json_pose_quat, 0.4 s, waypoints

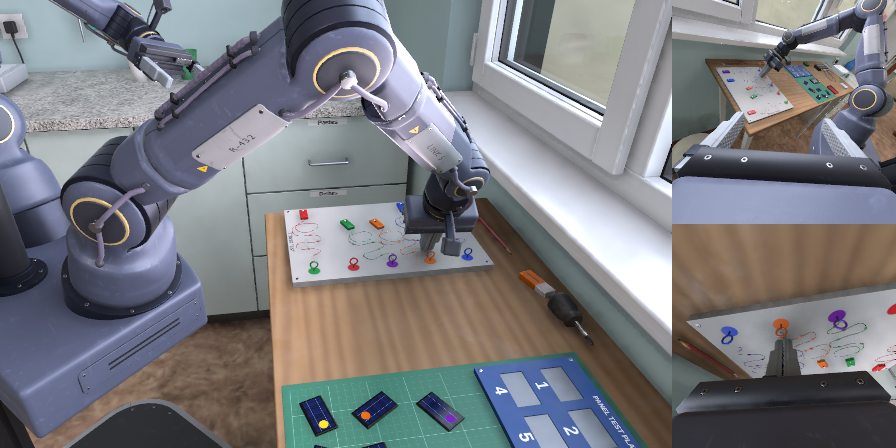R 472 -425 21, 36 32 -87, -65 76 1, 1. L 378 51 249, -4 -93 -38, -95 -7 29, 110. Camera -228 -743 500, 69 51 -50, 60 -80 0
{"right": {"position": [0.472, -0.425, 0.021], "rotation": [0.234, -0.337, 0.907, 0.091], "gripper": 0.001}, "left": {"position": [0.378, 0.051, 0.249], "rotation": [0.460, 0.660, -0.502, 0.316], "gripper": 0.110}}

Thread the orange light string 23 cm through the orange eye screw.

{"right": {"position": [0.462, -0.436, 0.027], "gripper": 0.000}, "left": {"position": [0.378, 0.051, 0.250], "rotation": [0.460, 0.660, -0.503, 0.317]}}
